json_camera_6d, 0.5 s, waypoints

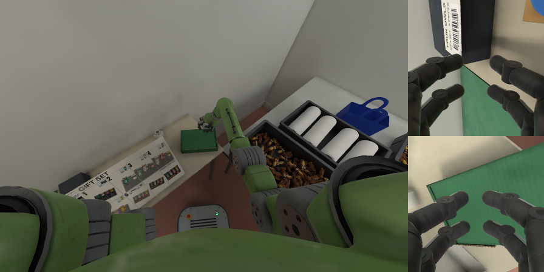R -4 -57 886, -44 37 82, 85 45 26, 13, tips 18 -15 146, 18 14 146, -18 15 146, -18 -15 146. L -686 382 682, -52 -29 80, 32 80 50, 26, tips 18 21 146, 18 -21 147, -18 -21 147, -18 21 147. Base. Head -5 58. Camera 1660, 0 -53 -85
{"right": {"position": [-0.004, -0.057, 0.886], "rotation": [0.273, -0.814, 0.512, 0.854, 0.450, 0.260], "gripper": 0.013, "thumb": [0.018, -0.015, 0.146], "index": [0.018, 0.014, 0.146], "middle": [-0.018, 0.015, 0.146], "ring": [-0.018, -0.015, 0.146]}, "left": {"position": [-0.686, 0.382, 0.682], "rotation": [0.787, -0.522, 0.329, 0.325, 0.804, 0.498], "gripper": 0.026, "thumb": [0.018, 0.021, 0.146], "index": [0.018, -0.021, 0.147], "middle": [-0.018, -0.021, 0.147], "ring": [-0.018, 0.021, 0.147]}, "base": [0.000, 0.000, 0.000], "head": [-0.087, 1.013]}

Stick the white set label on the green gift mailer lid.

{"right": {"position": [-0.004, -0.057, 0.886], "rotation": [0.271, -0.816, 0.511, 0.855, 0.448, 0.261], "gripper": 0.014, "thumb": [0.018, -0.015, 0.147], "index": [0.018, 0.015, 0.146], "middle": [-0.018, 0.015, 0.146], "ring": [-0.018, -0.015, 0.146]}, "left": {"position": [-0.723, 0.352, 0.700], "rotation": [0.822, -0.481, 0.304, 0.300, 0.820, 0.488], "gripper": 0.026, "thumb": [0.018, 0.021, 0.147], "index": [0.018, -0.021, 0.147], "middle": [-0.018, -0.021, 0.147], "ring": [-0.018, 0.021, 0.147]}, "base": [0.000, 0.000, 0.000], "head": [-0.088, 1.013]}
